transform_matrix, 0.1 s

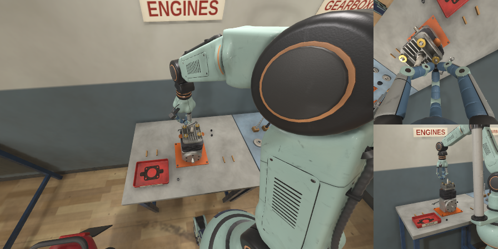R 448 153 292, 0 0 -100, 92 38 0, 8, tips 0 -11 146, 10 6 146, -11 6 146. Base. Head -8 50. Camera 47 199 744, 64 -9 -77, -14 -99 0
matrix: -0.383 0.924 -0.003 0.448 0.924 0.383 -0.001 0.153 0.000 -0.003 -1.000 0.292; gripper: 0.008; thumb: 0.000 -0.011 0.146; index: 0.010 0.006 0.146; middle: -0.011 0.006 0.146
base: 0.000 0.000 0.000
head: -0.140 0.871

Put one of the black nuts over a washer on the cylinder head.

matrix: -0.383 0.924 -0.003 0.448 0.924 0.383 -0.001 0.153 0.000 -0.003 -1.000 0.281; gripper: 0.000; thumb: 0.000 -0.001 0.140; index: -0.006 -0.004 0.136; middle: 0.005 -0.003 0.137
